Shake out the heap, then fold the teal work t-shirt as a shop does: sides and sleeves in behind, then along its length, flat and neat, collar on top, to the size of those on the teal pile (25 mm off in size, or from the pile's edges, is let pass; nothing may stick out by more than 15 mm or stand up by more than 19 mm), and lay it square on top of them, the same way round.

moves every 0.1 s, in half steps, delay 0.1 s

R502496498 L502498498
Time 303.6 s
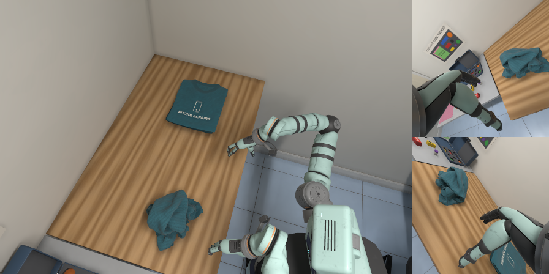C556 R555756407500600500400500501081t513490603i518589604m503590605e645733431 L534735306500600500600500499081t513510603i518411604m503410605e566703232

E490502
E465507
L503496497 E433513
E404519
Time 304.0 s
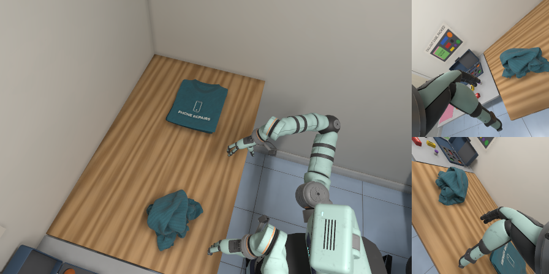C556 R555756407500600500400500501081t513490603i518589604m503590605e645733431 L534735306500600500600500499081t513510603i518411604m503410605e566703232

E390522
E395521
E418516
E451509
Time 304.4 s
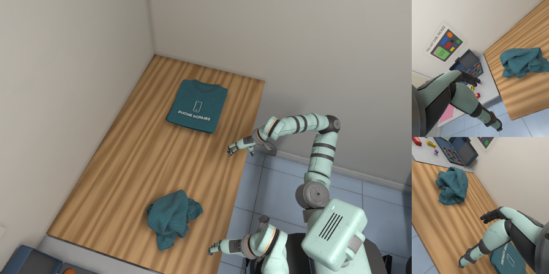C556 R555756407500600500400500501081t513490603i518589604m503590605e645733431 L534735306500600500600500499081t513510603i518411604m503410605e566703232

hold
hold
hold
hold
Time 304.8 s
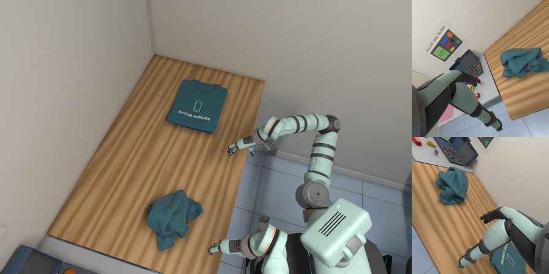C556 R555756407500600500400500501081t513490603i518589604m503590605e645733431 L534735306500600500600500499081t513510603i518411604m503410605e566703232

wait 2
B501498498
B505490489
B512478474
B518465459
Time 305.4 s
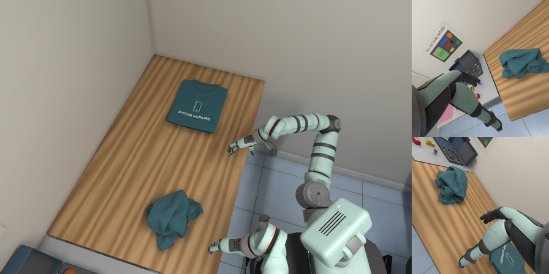C556 R557755411500600501400500504081t513490603i518589604m503590605e648733436 L533735310500600501600500496081t513510603i518411604m503410605e561703240

B522456449
B524452445
B524453446
B521459452
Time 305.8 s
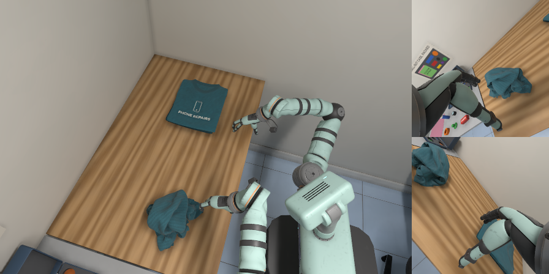C556 R563757442500600500401501517081t513490603i518589604m503590605e657733450 L526736346501600500598499483081t513510603i518411604m503410605e547703267

B515470463
B509483479
hold
hold
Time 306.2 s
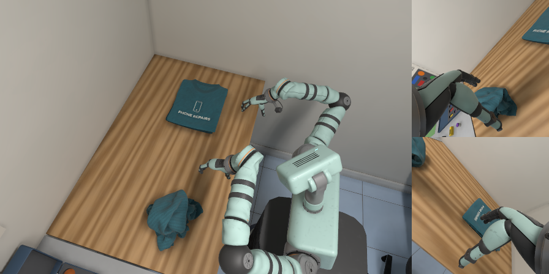C556 R574757466500600499404500528081t513490603i518589604m503590605e667733463 L526735374500600499596500471081t513510603i518411604m503410605e536703292

hold
hold
hold
hold
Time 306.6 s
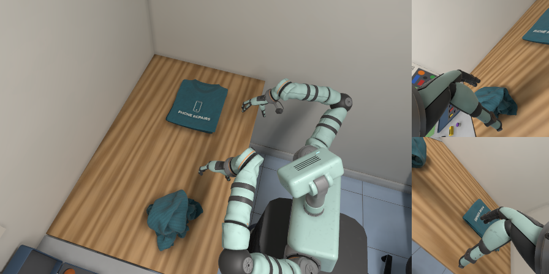C556 R573756464500600500404500528081t513490603i518589604m503590605e666733463 L526735372500600500596500472081t513510603i518411604m503410605e536703293

hold
hold
hold
hold
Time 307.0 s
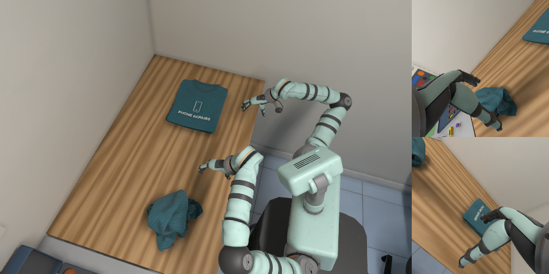C556 R573756464500600500404500528081t513490603i518589604m503590605e666733463 L526735373500600500596500472081t513510603i518411604m503410605e536703293

E507501
E528503
E560506
E593509
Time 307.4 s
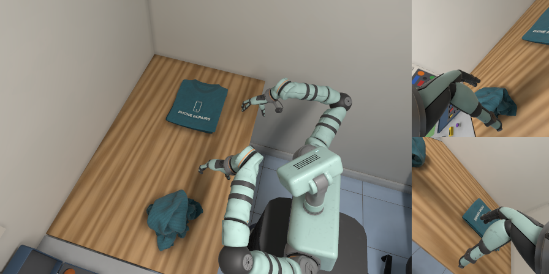C556 R573756464500600500404500528081t513490603i518589604m503590605e666733463 L526735373500600500596500472081t513510603i518411604m503410605e536703293

E617512
E628513
E623512
E602510
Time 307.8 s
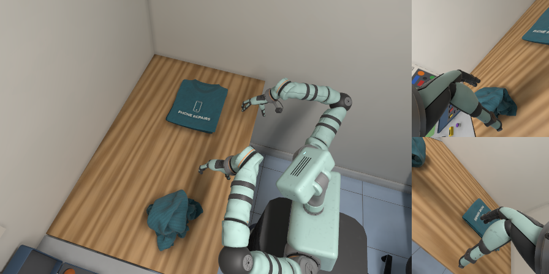C556 R573756464500600500404500528081t513490603i518589604m503590605e666733463 L526735373500600500596500472081t513510603i518411604m503410605e536703293

E569507
hold
hold
hold
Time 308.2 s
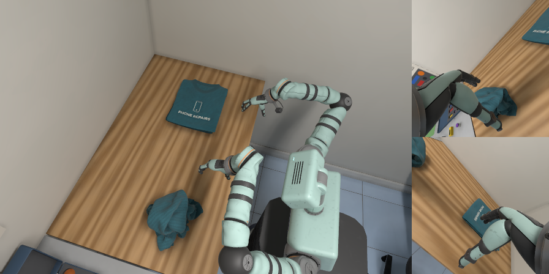C556 R573756464500600500404500528081t513490603i518589604m503590605e666733463 L526735373500600500596500472081t513510603i518411604m503410605e536703293

hold
hold
hold
L501500496500502500500m500501500
L494520493500516500500t500499500i500501500
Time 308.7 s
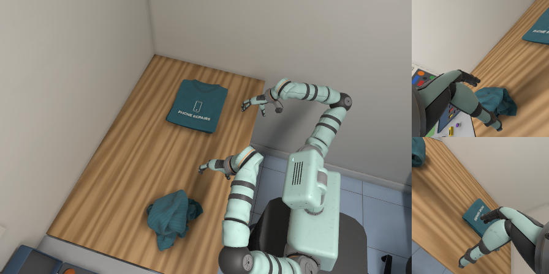C556 R573756464500600500404500528081t513490603i518589604m503590605e666733463 L526735373500600500596500471081t513510603i518411604m503410605e536703293

L487542491500528500500i500501500m500501500
L483554491502534499500t500492502i500505501m500504500
L485554490502536499500t500499501i500501501m500502500
L485552490500534500500
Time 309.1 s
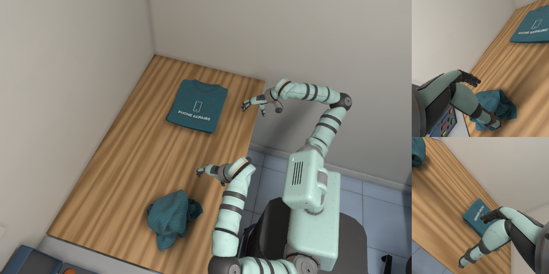C556 R573756464500600500404500528081t513490603i518589604m503590605e666733463 L522747371500600500586500449079t513506604i518414605m503414605e528715286

L485552492500534500500t500501500i500500501m500501500
L487552491500534500500
L485552490500536500500t500498500m500501500
L483552491500536500500t500494501i500502500m500501500
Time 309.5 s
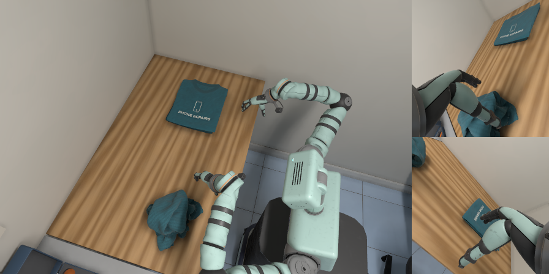C556 R573756464500600500404500528081t513490603i518589604m503590605e667733463 L518759370500600500569500427079t513507604i518416606m503414605e522730281

L485552490502534499500t500498500i500499499m500502500
L485552490502534499500t500496501i500499500e487576479
L485552490500534500500t500490501i500502500m500504500
L485554492500534500500t500501500i500499499m500501500
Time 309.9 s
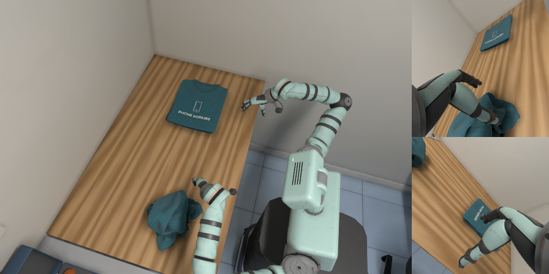C556 R573756464500600500404500528081t513490603i518589604m503590605e667733463 L515771368500600500547500412071t513501605i518418606m504417605e519745276

L485552492500536500500t500495500i500500499m500503500
L485552490500536500500t500505499i500497499m500501500
L485552490500534500500t500498500i500501500m500502500
L485552490500534500500t500490500i500508501m500505500
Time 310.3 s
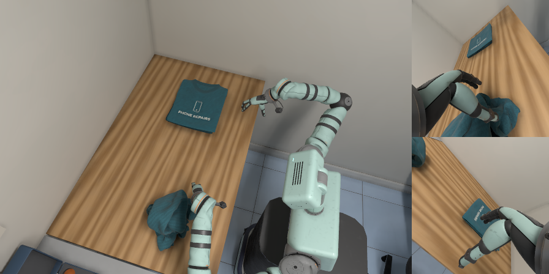C556 R573756464500600500404500528081t513490603i518589604m503590605e667733463 L511784367501600500522500402070t513500605i518418606m504419605e519758273

L485548492501532502500t500501500i500501500m500501500
L492530494501520502500t500505499i500499499m500499500
hold
hold
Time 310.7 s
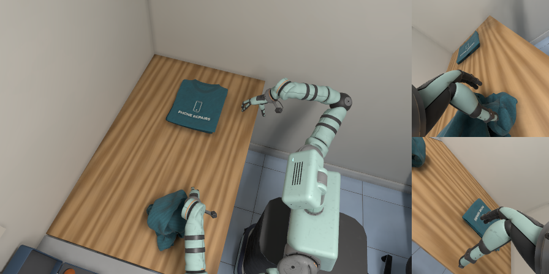C556 R573756464500600500404500528081t513490603i518589604m503590605e667733462 L508791366500600500506500400069t513501605i518420605m504420605e520765272

L504496499500500500500
L501500498
L499522498
L499544498
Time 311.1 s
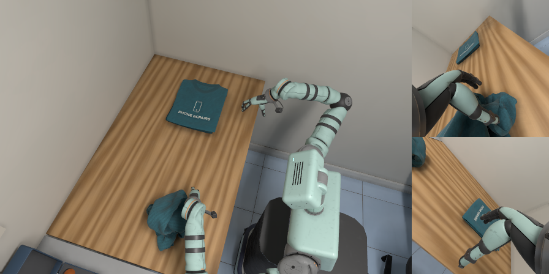C556 R573756464500600500404500528081t513490603i518589604m503590605e667733463 L509793366500600500506500400071t513502604i518419605m504419605e520766272

L499554498
L498556499
L498556501
L499550498
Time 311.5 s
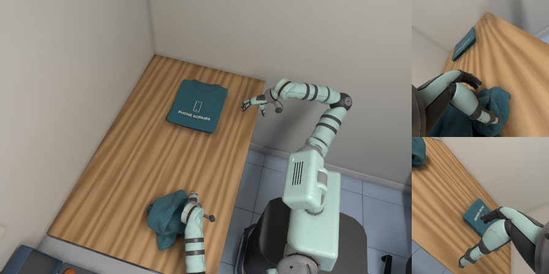C556 R573756464500600500404500528081t513490603i518589604m503590605e667733463 L508806366500600500506500400071t513502604i518419605m504419605e521774272

L501530498
hold
hold
Lt500497500i500504500m500503500
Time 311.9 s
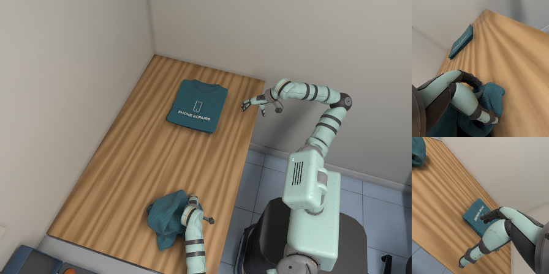C556 R573756464500600500404500528081t513490603i518589604m503590605e667733463 L508810366500600500506500400070t513502604i518420605m504419605e522776272

Lt500495500i500506500m500505500
Lt500495500i500506500m500505500
Lt500495500i500506500m500505500
Lt500495500i500506500m500505500
Lt500495500i500506500m500505500
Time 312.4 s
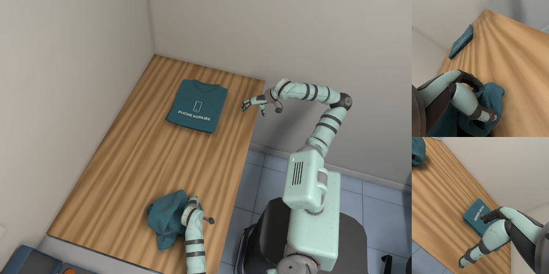C556 R573756464500600500404500528081t513490603i518589604m503590605e667733463 L508810366500600500506500400058t513496605i518427605m504425605e522776272

Lt500495500i500506500m500505500
Lt500496500i500505500m500505500
Lt500496500i500505500m500505500
Lt500496500i500505500m500505500
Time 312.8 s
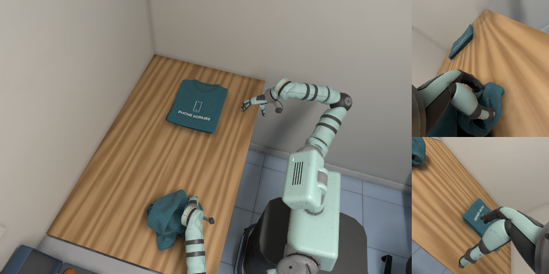C556 R573756464500600500404500528081t513490603i518589604m503590605e667733463 L508810366500600500506500400046t513491605i517434605m504431605e522776272

Lt500496500i500505500m500505500
Lt500496500i500504500m500505500
Lt500496500i500504500m500505500
Lt500496500i500504500m500505500
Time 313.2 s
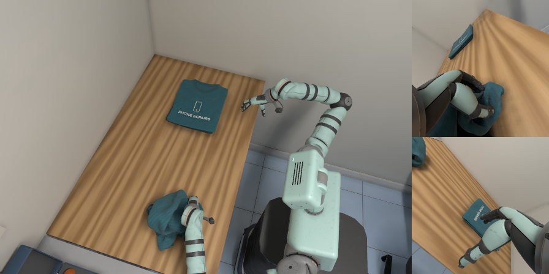C556 R573756464500600500404500528081t513490603i518589604m503590605e667733463 L508810366500600500506500400036t513487605i517440605m504437605e522776272

Lt500495500i500504500m500505500
Lt500495500i500504500m500505500
Lt500495500i500504500m500505500
Lt500495500i500504500m500505500
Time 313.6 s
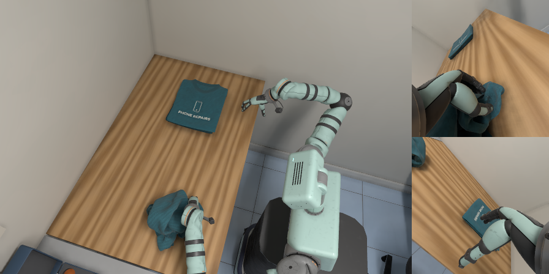C556 R573756464500600500404500528081t513490603i518589604m503590605e667733463 L508810366500600500506500400025t513482605i517444605m504443605e522776272

Lt500495500i500504500m500505500
Lt500495500i500504500m500505500
Lt500495500i500505500m500505500
Lt500495500i500505500m500505500
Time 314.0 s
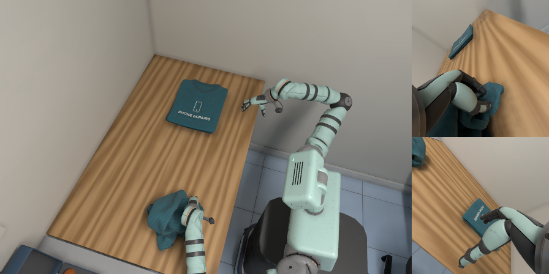C556 R573756464500600500404500528081t513490603i518589604m503590605e667733463 L508810366500600500506500400015t513476605i517449605m504449606e522776272

Lt500495500i500505500m500506500
Lt500494500i500505500m500506500
Lt500494500i500505500m500506499
Lt499494499i500505499m500507499
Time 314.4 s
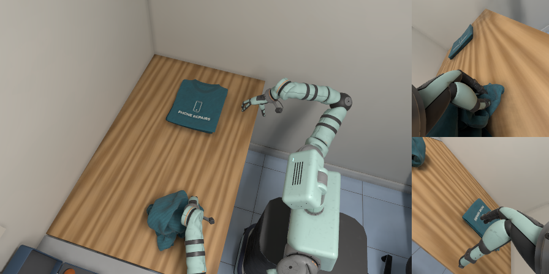C556 R573756464500600500404500528081t513490603i518589604m503590605e667733463 L508810366500600500506500400004t513471605i517455606m504454606e522776272

Lt499493499i500506498m500507499
Lt500494499i500505499m500505499
Lt502482494i499510496m500506496
Lt504469485i498519491m501511493
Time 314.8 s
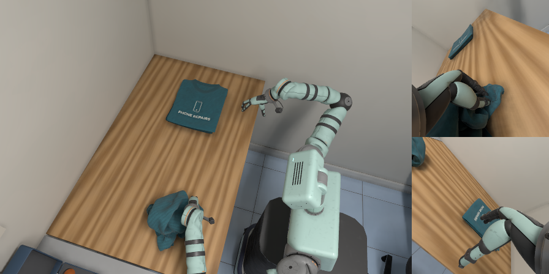C556 R573756464500600500404500528081t513490603i518589604m503590605e667733463 L508810366500600500506500400001t513471606i518458605m503457607e522776272

Lt506460476i497525485m501515490
Lt506461477
hold
hold
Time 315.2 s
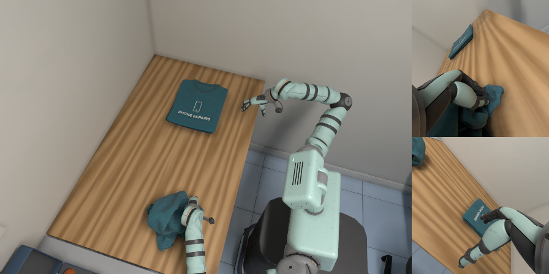C556 R573756464500600500404500528081t513490603i518589604m503590605e667733463 L508810366500600500506500400000t513469605i518458605m504458606e522776272

hold
hold
L501496498
L501494498
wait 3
